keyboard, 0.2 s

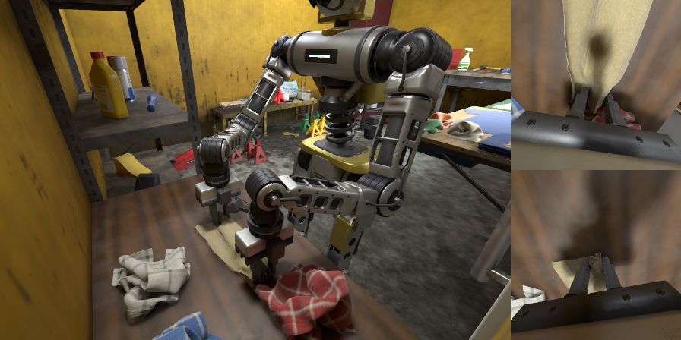R -106 436 542, -1 100 -2, 84 2 55, 24. L 10 437 361, -2 100 -1, 84 2 54, 29. Base. Camera 1269, -1 46 89, 100 2 0

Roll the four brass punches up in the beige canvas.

R> x3 L> f1 x3
